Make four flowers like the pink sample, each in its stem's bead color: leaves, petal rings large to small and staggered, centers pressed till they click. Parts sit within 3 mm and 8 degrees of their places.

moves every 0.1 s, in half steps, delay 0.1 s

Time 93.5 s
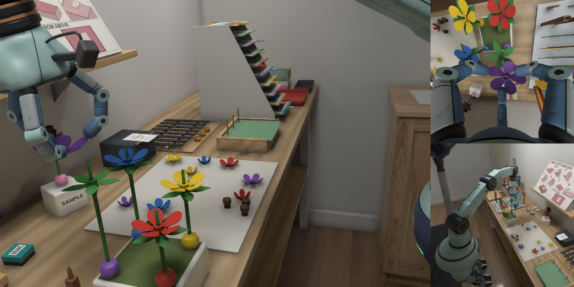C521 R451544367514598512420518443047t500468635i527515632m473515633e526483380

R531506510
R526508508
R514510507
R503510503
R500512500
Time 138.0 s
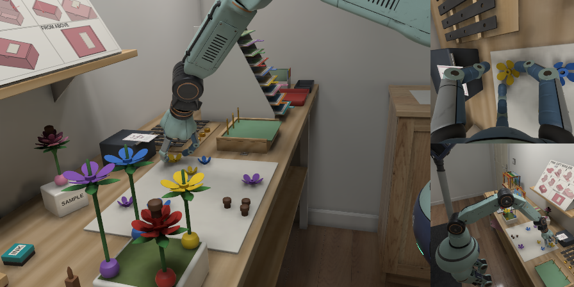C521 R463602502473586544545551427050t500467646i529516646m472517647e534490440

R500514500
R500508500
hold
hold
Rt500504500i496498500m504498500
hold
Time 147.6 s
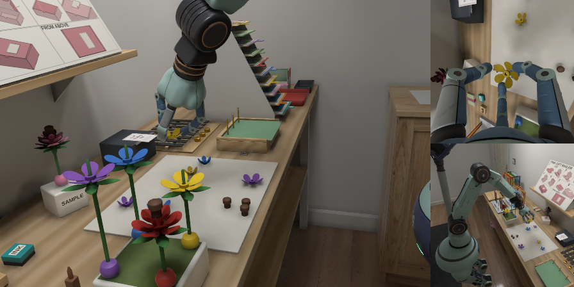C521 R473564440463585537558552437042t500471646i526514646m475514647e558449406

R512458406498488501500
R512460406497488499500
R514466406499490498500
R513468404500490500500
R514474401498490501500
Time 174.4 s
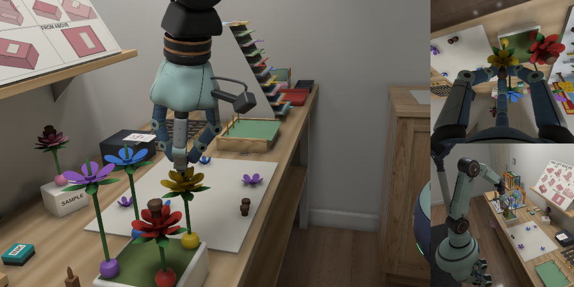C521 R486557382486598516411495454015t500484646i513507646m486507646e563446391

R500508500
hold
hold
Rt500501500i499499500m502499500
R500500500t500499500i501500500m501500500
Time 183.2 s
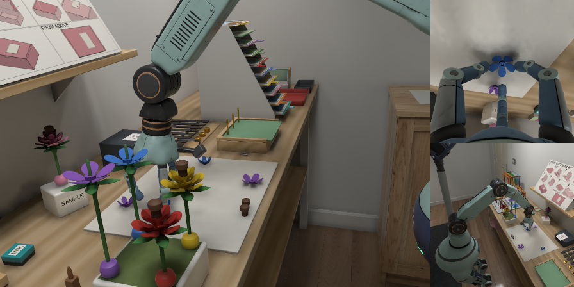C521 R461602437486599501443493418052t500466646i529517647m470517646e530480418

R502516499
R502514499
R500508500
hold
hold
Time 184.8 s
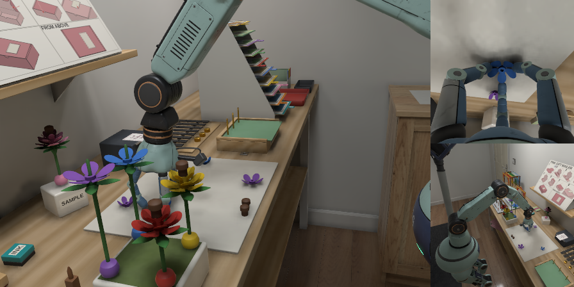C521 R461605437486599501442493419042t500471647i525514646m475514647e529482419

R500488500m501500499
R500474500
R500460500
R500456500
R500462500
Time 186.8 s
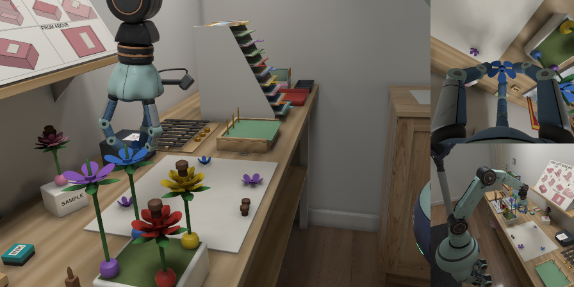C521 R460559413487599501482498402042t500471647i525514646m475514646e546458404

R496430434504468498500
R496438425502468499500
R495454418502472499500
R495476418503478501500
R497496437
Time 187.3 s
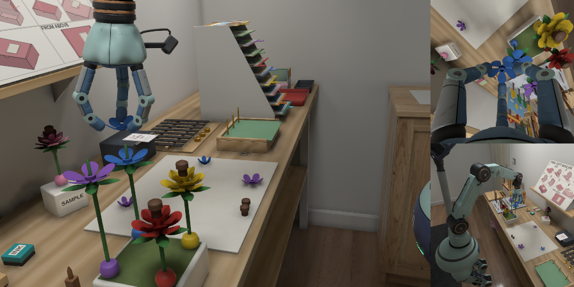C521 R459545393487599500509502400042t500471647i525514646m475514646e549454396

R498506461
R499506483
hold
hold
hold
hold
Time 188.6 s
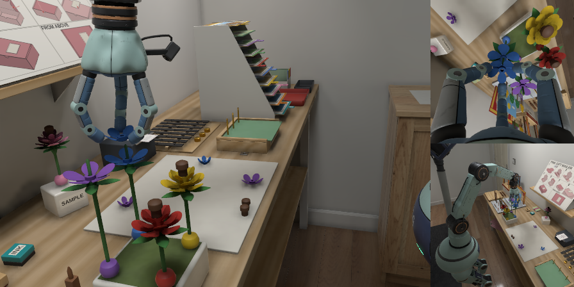C521 R461547389487599500511501401042t500471647i525514646m475514646e550454395

R500510500
R500512500
R500514500
R500518500
R500520500
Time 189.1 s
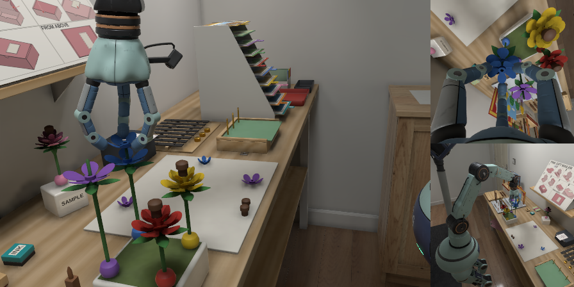C521 R462550389487599500511501401042t500471647i525514646m475514646e550454395

R500514500
hold
hold
hold
R500498500t500500499m500501500
Rt500498500i501501500m498501500
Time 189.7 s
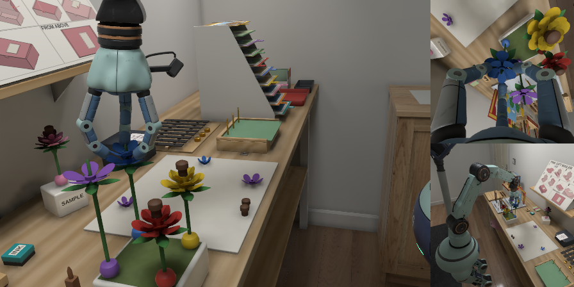C521 R462553389487599500511501401042t500471647i525514646m475514646e549455395

R500496500t500497500i503502500m496502500
R500494500t500497500i504502500
R500486500
R502476504t500504500i498498500m503499500
R504466522500502500500t500504499i495497499m504498499
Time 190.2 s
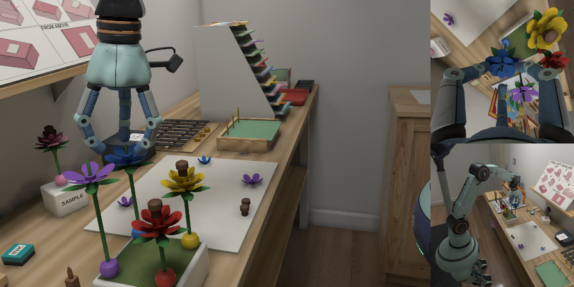C521 R462550389487599500511501401049t500468646i528516646m472516646e550454395

R508464547500504500500t500504500i497498500m503499500
R516486572498508501500t500502499i497498499m503498499
R520516590498514501500t500506499i493496498m508496498
R520534596497516499500t500501500i499500500m501500500
R521542592496518502500t500504499i495497499m505497499
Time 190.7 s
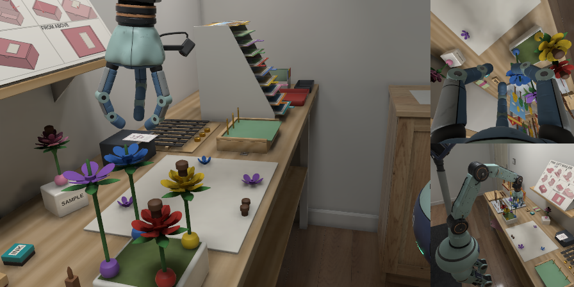C521 R466549409487599499501500400033t500475645i521512645m479512645e553452403

R520548590496522502500t500497501i504502502m496502502
R520548590498522501500
R519550588498522501500
R520552586497524503500
R521552587497524503500
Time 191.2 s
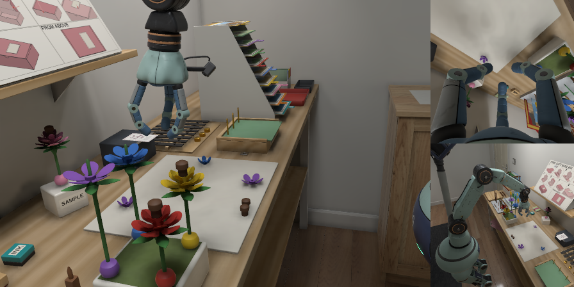C521 R471563433484599499480496402040t500472646i525514647m476514647e551455413

R519552588499524503500
R518554586499526503500
R518554586497526503500
R521554587497524503500
R521552587499522503500
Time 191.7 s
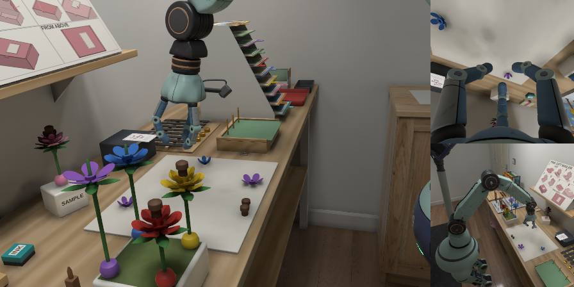C521 R477578458482598500458492410041t500472646i525514647m475514647e548462425

R520552586499522503500
R518554586499522503500
R518552586500520504500
R521550587500518504500
R519548584501512502500
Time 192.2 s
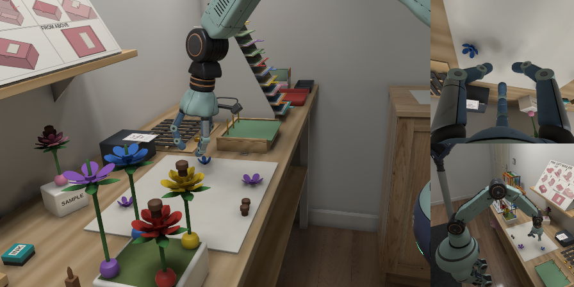C521 R481591479479598502443489419041t500472646i525514647m475514647e546471436

R518544577500508500500
R513532560501506502500
R510520540
R506508517
hold
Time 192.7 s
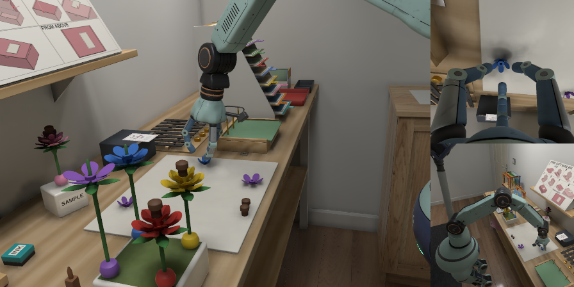C521 R485600495478598503438489422041t500472646i525514647m475514647e546481448

hold
hold
hold
R497514499500498500500
R496526500500496500500
R496528500
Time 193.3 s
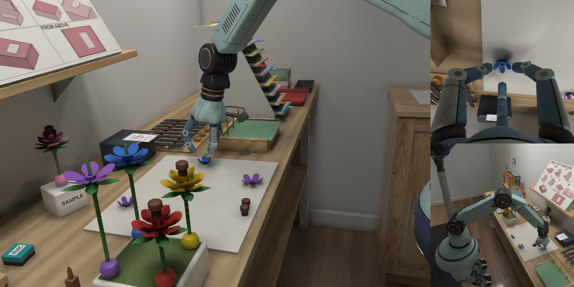C521 R485602495478598503439489422041t500472646i525514647m475514647e545483448

R498522501500498500500
R500512500
hold
Rt500504500i496498500m504498500
hold
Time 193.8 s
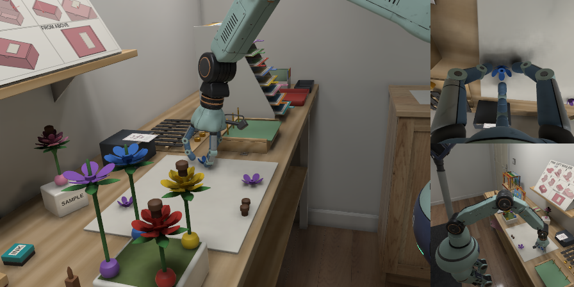C521 R484605495478598503440489421041t500472646i525514647m475514647e544485449

Rt500504500m504497500
Rt500504500i496498500m504497500
Rt500504500i496498500m504497500
Rt500501500i499499500m501500500
Ri499499499m500500499
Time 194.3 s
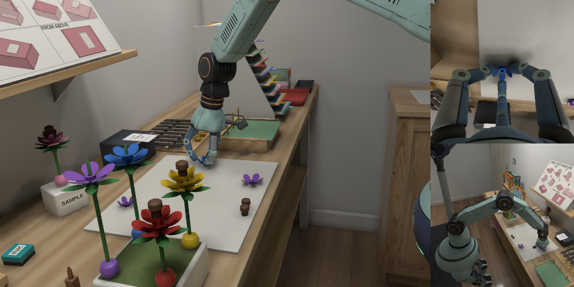C521 R484605495478598503440489421030t500477647i520512647m481511647e544485449

Rt500499499
hold
hold
R500498500t500501500
R500490500
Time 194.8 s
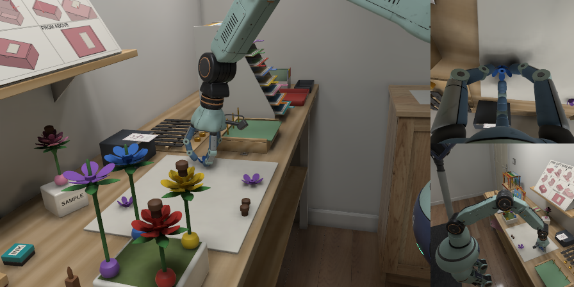C521 R484605495478598503440489421031t500476646i520512646m480511646e544485449

R500482500i500499500
R500468500
R500458500
R500458500m501500500
R502468499
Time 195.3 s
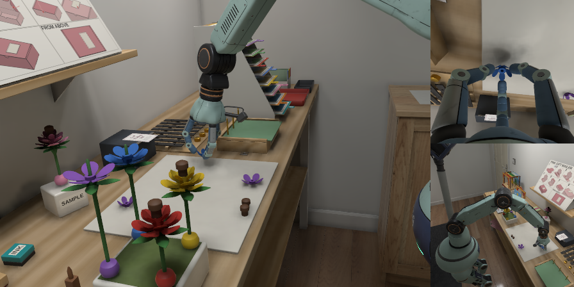C521 R484599495478598503440489421031t500476646i521511646m480511646e546481447

R500480500
hold
hold
hold
R495490480
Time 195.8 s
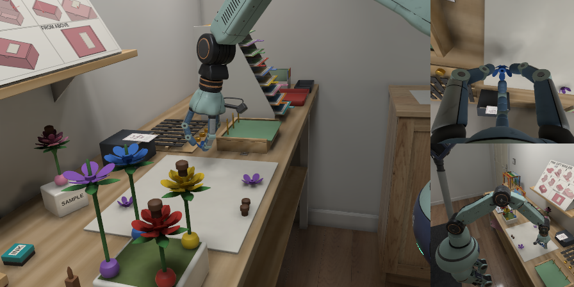C521 R484594495478598503440489421031t500476646i521511647m481511646e547478446

R491478456
R486464432
R481458416499498498500
R481454412499496498500
R481452412499496498500
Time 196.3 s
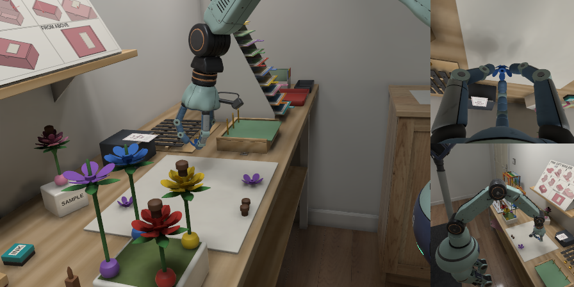C521 R480585477479598503441489420030t500476646i521511647m481511646e547468435

R482452414500496500500
R481452412500496500500
R482452414499496498500
R480452414499496498500
R480452414499496498500
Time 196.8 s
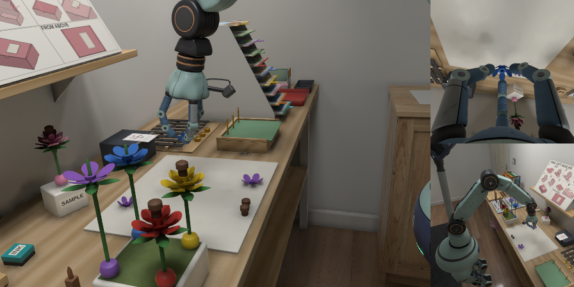C521 R475571453479598503444491418030t500476646i521511647m481511646e551458421

R481452412499496498500i499500500
R481452412500494500500
R480454414
R479452413499496498500
R481454412499496498500
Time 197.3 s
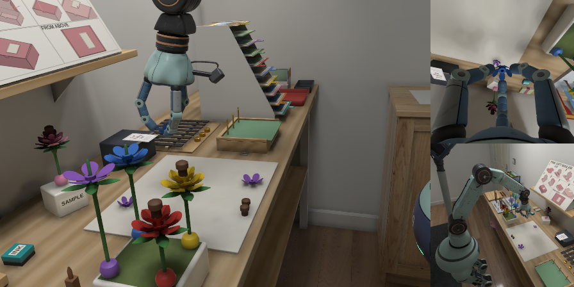C521 R471559431480598503446491416030t500476646i520512647m481511646e554453411

R481456412500496500500
R479456413500496500500
R480456410
R480460410499496498500i499499499
R481466412
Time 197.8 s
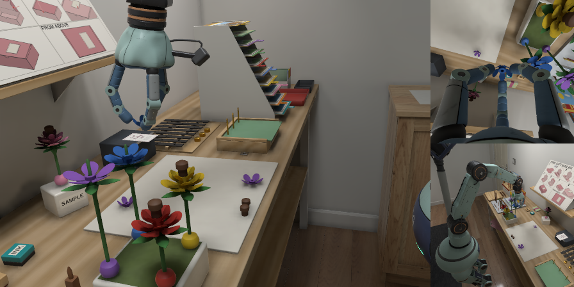C521 R465546404481598503450493414030t500476646i520512647m481511646e556450400

R483476420
R487488438i500499500
R490500460
R496504482
hold
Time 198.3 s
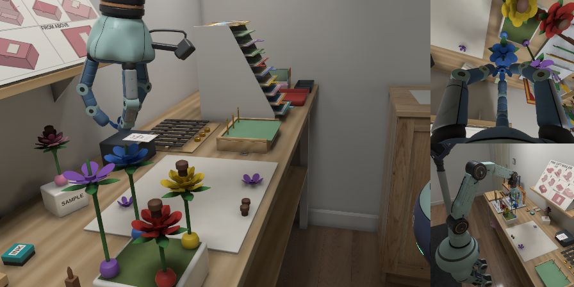C521 R462543390481598502450493414031t500476646i521511646m481511646e554451396

hold
hold
hold
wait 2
R500512500498500501500
R500524500499500503500i499500500
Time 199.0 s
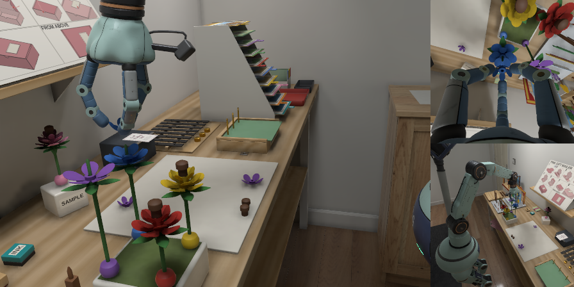C521 R462544390481598502450492414031t500476646i521511646m481511646e554451396

R500524500
R500516500
R500512500
R500512500
R500514500
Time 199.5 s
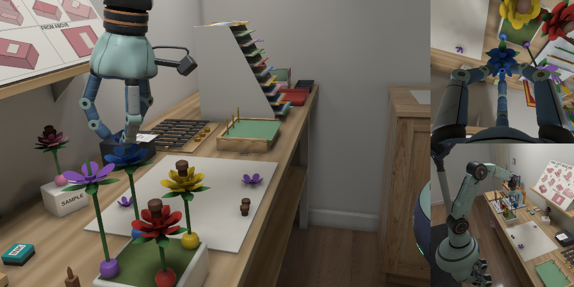C521 R462549390480598502450491414031t500476646i521512647m481511646e553451395

R500514500
hold
R500502500
hold
hold
hold
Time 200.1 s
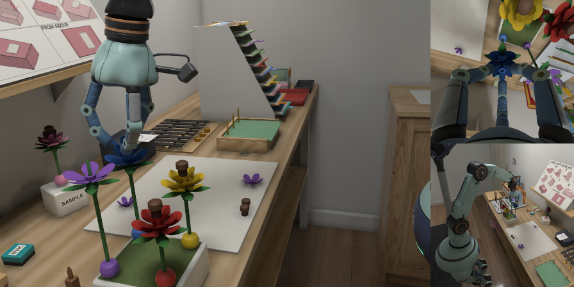C521 R462551390480598502450491414031t500476646i521512647m481511646e552452395

Ri500500501
R500498500t500498500i502501500m498501500
Rt500496500i503502500m497502500
Rm497502500
Ri502501500m497502500
hold
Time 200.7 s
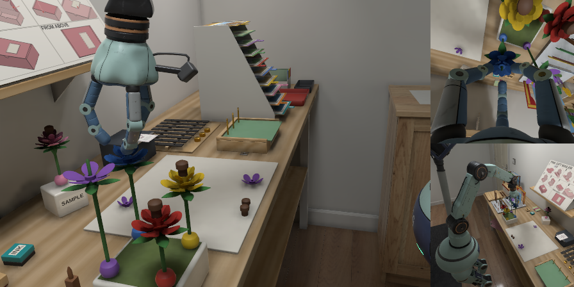C521 R462551390480598502450491414038t500473646i523514647m478513646e552452395

Rm498501500
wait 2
R500492500
R500482500
R512476512t500501500i497498499m501499500
R535476532499498498500t500505499i492496497m506496498
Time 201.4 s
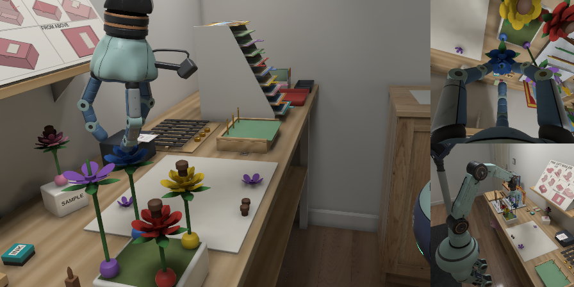C521 R462548390480598502450491414039t500473646i524514647m476514646e554451396

R553488548500496496500t500501500i498499499m500499500
R564514556499494494500t500504499i494497498m505497498
R564540558499492494500t500501501i502501502m500500502
R560556554501490493500t500503499i498498499m503499499
R554564550500490491500t500499501i503501502m499501502
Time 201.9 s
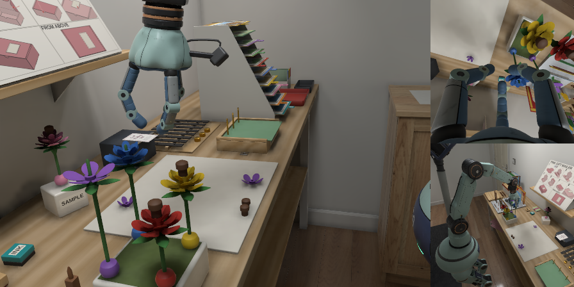C521 R477552404484599500455493411030t500477646i519511646m480512646e563446401

R550570545500490491500i502501501
R549574544502488490500
R549576544502488490500
R546576543500488491500
R546576543500490491500
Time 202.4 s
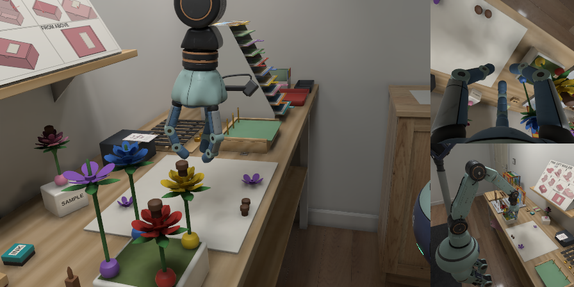C521 R491571416492600499464496407032t500476647i521512647m479512647e558449407

R548576542503490492500
R549574544503490492500
R547570544501492493500
R546566543502494495500
R541552536
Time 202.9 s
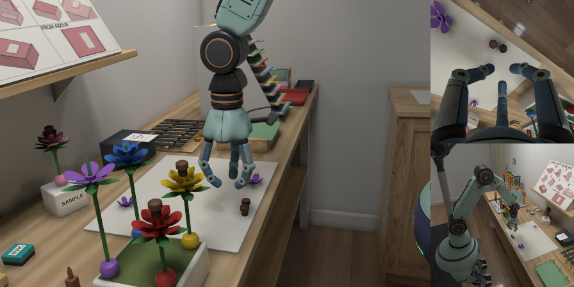C521 R503590427499600499472499404032t500476647i521512647m479512647e551455413

R530534526502498499500
R517518514
hold
hold
hold
